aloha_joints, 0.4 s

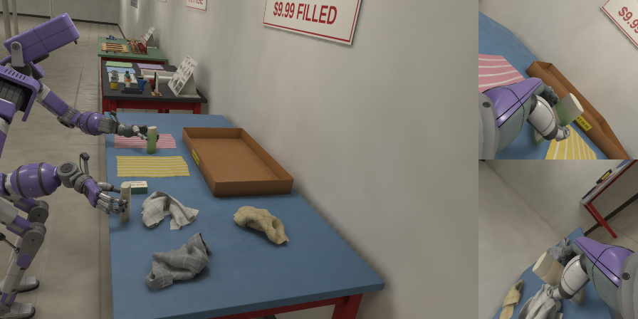R joints 10 37 30 112 -23 -47 148, 456 -603 80, 95 -23 -18, -24 -97 0, 50, tips 15 15 125, 21 80 126, 4 79 125, -12 80 122. L joints 70 27 -58 104 -21 -44 149, 628 -29 80, 54 -82 -18, -84 -55 0, 50, tips 15 -15 124, 21 -79 125, 4 -81 125, -12 -79 121. Torso joints 327. Base. Camera 347 -1722 694, 37 85 -37, 93 -35 12
[1.220, 0.466, -1.011, 1.813, -0.362, -0.765, 2.602, 0.52, 0.015, -0.015, 0.124, 0.021, -0.079, 0.125, 0.004, -0.081, 0.125, -0.012, -0.079, 0.121, 0.178, 0.643, 0.523, 1.948, -0.393, -0.819, 2.580, 0.52, 0.015, 0.015, 0.125, 0.021, 0.080, 0.126, 0.004, 0.079, 0.125, -0.012, 0.080, 0.122, 0.327, 0.000, 0.000, 0.000]

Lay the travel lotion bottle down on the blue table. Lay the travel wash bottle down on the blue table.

[1.220, 0.466, -1.011, 1.813, -0.362, -0.765, 2.602, 0.32, 0.016, -0.031, 0.122, 0.021, -0.070, 0.124, 0.004, -0.077, 0.125, -0.013, -0.075, 0.121, 0.178, 0.643, 0.523, 1.948, -0.393, -0.819, 2.580, 0.31, 0.016, 0.032, 0.122, 0.021, 0.071, 0.125, 0.004, 0.073, 0.124, -0.013, 0.074, 0.122, 0.327, 0.000, 0.000, 0.000]
